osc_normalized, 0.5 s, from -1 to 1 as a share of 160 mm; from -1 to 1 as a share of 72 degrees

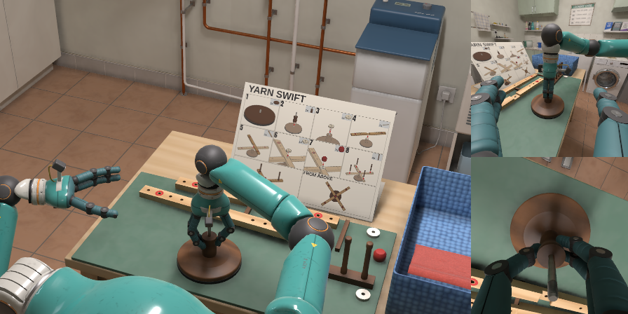R 521 66 77, 0 1 -100, -37 93 1, 19, tips 0 -18 145, 12 17 146, -12 18 146. L 429 267 231, 43 -90 -7, -90 -43 0, 126, tips 0 75 145, 12 -74 147, -12 -74 147. Base. Camera -694 -413 1225, 78 27 -57, 34 -94 2

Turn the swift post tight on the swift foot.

[-0.008, 0.000, 0.005, 0.001, 0.006, -0.304, 0.64, 0.000, -0.157, 0.071, 0.000, 0.123, 0.047, 0.000, 0.141, 0.052, 0.000, 0.000, 0.000, 0.000, 0.000, 0.000, -1.00, 0.000, 0.000, 0.000, 0.000, 0.000, 0.000, 0.000, 0.000, 0.000, 0.000, 0.000, 0.000]
